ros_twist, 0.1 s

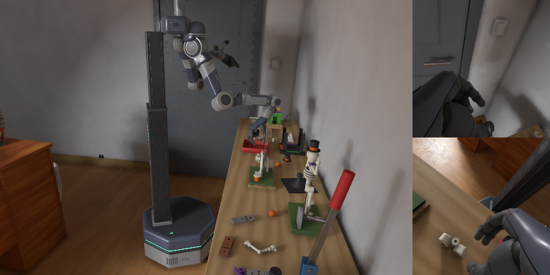R 405 -331 92, 12 -24 -96, -95 24 -18, 34, tips 15 22 124, 24 72 125, 6 71 125, -10 40 66, -21 39 60. L 535 433 409, 66 -36 -65, -47 -88 1, 14, tips 15 -26 124, 15 -68 125, 7 -44 74, -10 -40 66, -22 -39 59. Base. Camera -216 -1655 648, 22 91 -35, 97 -23 1

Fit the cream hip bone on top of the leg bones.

right_twist: {linear: {x: -0.006, y: -0.036, z: -0.064}, angular: {x: 0.30, y: 0.41, z: -0.39}}
right_gripper: {position: 0.035}
right_thumb: {thumb_x: 0.000, thumb_y: 0.000, thumb_z: 0.000}
right_index: {index_x: 0.000, index_y: 0.000, index_z: 0.000}
right_middle: {middle_x: 0.000, middle_y: 0.000, middle_z: 0.000}
right_ring: {ring_x: 0.000, ring_y: 0.000, ring_z: 0.000}
right_little: {little_x: 0.000, little_y: 0.000, little_z: 0.000}
left_twist: {linear: {x: 0.000, y: 0.000, z: 0.000}, angular: {x: 0.00, y: 0.00, z: 0.00}}
left_gripper: {position: 0.014}
left_thumb: {thumb_x: 0.000, thumb_y: 0.000, thumb_z: 0.000}
left_index: {index_x: 0.000, index_y: 0.000, index_z: 0.000}
left_middle: {middle_x: 0.000, middle_y: 0.000, middle_z: 0.000}
left_ring: {ring_x: 0.000, ring_y: 0.000, ring_z: 0.000}
left_little: {little_x: 0.000, little_y: 0.000, little_z: 0.000}
cmd_vel: {linear: {x: 0.000, y: 0.000}, angular: {z: 0.00}}
